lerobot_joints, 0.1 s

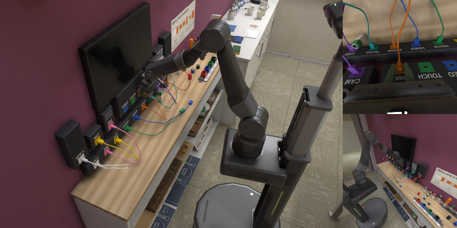R joints 9 37 85 -2 33 3, 641 -157 185, 43 -8 -90, 18 98 0, 21. Torso joints 523. Base. Camera 196 971 1113, 18 -72 -67, -97 -25 0
{"j1.pos": 8.5, "j2.pos": 37.0, "j3.pos": 84.6, "j4.pos": -1.7, "j5.pos": 32.7, "j6.pos": 3.1, "grip.pos": 19, "t1.pos": 523.1, "forward.pos": 0.0, "left.pos": 0.0, "turn_left.pos": 0.0}

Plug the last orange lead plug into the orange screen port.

{"j1.pos": 8.4, "j2.pos": 37.0, "j3.pos": 84.9, "j4.pos": -2.1, "j5.pos": 32.1, "j6.pos": 3.5, "grip.pos": 19, "t1.pos": 523.1, "forward.pos": -0.1, "left.pos": 0.0, "turn_left.pos": 0.0}
